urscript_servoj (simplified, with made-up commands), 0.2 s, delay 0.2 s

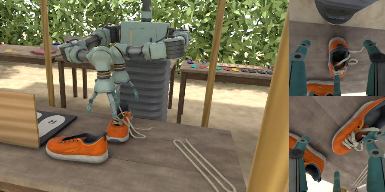R joints 77 18 -80 82 114 -108 -7, 549 -50 129, 0 9 -100, -25 96 8, 142, tips 0 -82 146, 69 41 147, -71 41 147. L joints 88 4 -100 108 119 -105 82, 375 -37 130, 1 9 -100, -57 82 7, 142, tips 0 82 146, 71 -41 147, -70 -40 147. Torso joints 393. Base. Camera 1478 313 535, -93 -19 -32, -22 97 5
right: servoj([1.3492, 0.3176, -1.4022, 1.4347, 1.9866, -1.8917, -0.1284])
right: rq_move(0)
right: set_thumb([0.000, -0.082, 0.146])
right: set_index([0.069, 0.041, 0.147])
right: set_middle([-0.071, 0.041, 0.147])
left: servoj([1.5358, 0.0757, -1.7388, 1.8850, 2.0733, -1.8298, 1.4328])
left: rq_move(0)
left: set_thumb([0.000, 0.082, 0.146])
left: set_index([0.071, -0.041, 0.147])
left: set_middle([-0.070, -0.040, 0.147])
set_torso([0.393])
set_base([0.000, 0.000, 0.0000])

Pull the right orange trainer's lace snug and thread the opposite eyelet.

right: servoj([1.3681, 0.3853, -1.3927, 1.4695, 2.0328, -1.9137, -0.1610])
right: set_index([0.088, 0.045, 0.137])
left: servoj([1.5554, 0.0056, -1.7154, 1.7977, 2.1070, -1.8427, 1.4194])
left: set_index([0.072, -0.041, 0.147])
left: set_middle([-0.086, -0.049, 0.137])
set_base([0.000, 0.000, 0.0002])
